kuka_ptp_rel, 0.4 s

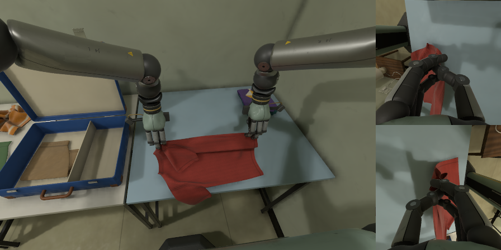R joints 118 38 -137 94 -71 30 -43, 502 -320 907, -25 -1 -97, -97 0 25, 0, tips 0 3 140, 23 -6 141, 0 12 149, -23 -3 143. L joints 114 9 -128 90 -59 37 -11, 502 61 908, -24 1 -97, 97 0 -24, 0, tips 0 -4 140, 23 8 141, 0 -13 150, -23 7 142. Torso joints 701. Base. Head -7 49. Camera 133 -11 1424, 65 -8 -75, -12 -99 0

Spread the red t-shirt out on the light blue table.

R: PTP_REL {A1 -0.03, A2 0.03, A3 0.05, A4 0.13, A5 0.01, A6 -0.07, A7 0.12}
L: PTP_REL {A1 -0.09, A2 0.24, A3 0.00, A4 0.39, A5 0.09, A6 -0.31, A7 0.13}
SET_base({forward 0.6, left -0.1, turn_left 0.01})
